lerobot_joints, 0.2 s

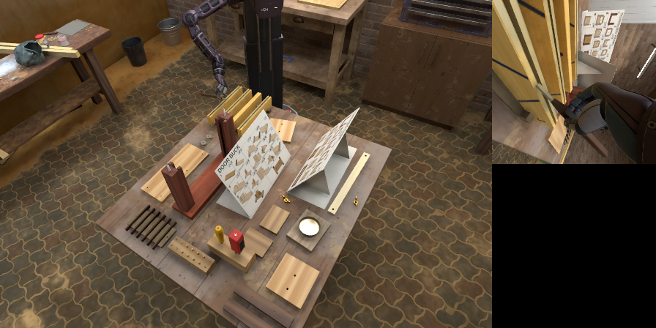R joints 46 75 -103 106 -37 -46 64, 430 -387 133, 49 -61 -62, 79 62 1, 9, tips 12 29 104, 20 50 105, 5 51 105, -8 35 48, -16 30 49. Torso joints 808. Base. Camera 1883 -404 1232, -64 6 -77, 18 98 -8
{"j1.pos": 46.3, "j2.pos": 74.9, "j3.pos": -102.5, "j4.pos": 106.1, "j5.pos": -36.8, "j6.pos": -46.1, "j7.pos": 64.3, "grip.pos": 11, "thumb_x.pos": 12.5, "thumb_y.pos": 29.1, "thumb_z.pos": 104.1, "index_x.pos": 20.0, "index_y.pos": 50.4, "index_z.pos": 105.2, "middle_x.pos": 5.0, "middle_y.pos": 51.0, "middle_z.pos": 105.1, "ring_x.pos": -8.1, "ring_y.pos": 34.9, "ring_z.pos": 47.8, "little_x.pos": -15.8, "little_y.pos": 29.7, "little_z.pos": 48.7, "t1.pos": 808.3, "forward.pos": 0.0, "left.pos": 0.0, "turn_left.pos": 0.0}

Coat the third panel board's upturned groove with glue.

{"j1.pos": 48.5, "j2.pos": 73.4, "j3.pos": -99.9, "j4.pos": 95.1, "j5.pos": -37.7, "j6.pos": -35.8, "j7.pos": 67.7, "grip.pos": 0, "thumb_x.pos": 14.7, "thumb_y.pos": 45.0, "thumb_z.pos": 98.1, "index_x.pos": 18.7, "index_y.pos": 42.6, "index_z.pos": 102.5, "middle_x.pos": 4.9, "middle_y.pos": 43.4, "middle_z.pos": 101.9, "ring_x.pos": -8.2, "ring_y.pos": 34.7, "ring_z.pos": 47.7, "little_x.pos": -15.0, "little_y.pos": 29.8, "little_z.pos": 48.9, "t1.pos": 808.3, "forward.pos": -0.1, "left.pos": -0.2, "turn_left.pos": 0.0}
